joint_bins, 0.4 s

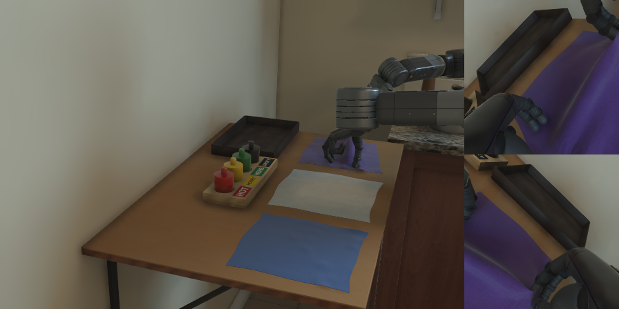R joints 65 66 -72 124 -131 65 -129, 443 -239 945, 1 0 -100, 98 20 1, 0, tips 15 42 122, 24 56 124, 6 56 124, -10 43 56, -22 42 51. L joints 87 14 -103 109 44 -77 93, 425 -51 915, 0 0 -100, -98 20 0, 56, tips 15 -11 124, 24 -84 125, 6 -81 125, -10 -40 66, -21 -39 59. Torso joints 321. Base. Camera 119 1506 1531, 36 -86 -36, -92 -39 1

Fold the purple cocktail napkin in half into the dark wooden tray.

128 128 128 128 128 128 128 0 128 128 128 128 128 128 128 128 128 128 128 128 128 128 128 128 128 128 128 128 128 128 96 129 115 127 127 134 128 128 135 127 128 128 125 128 128 125 128 128 128 128
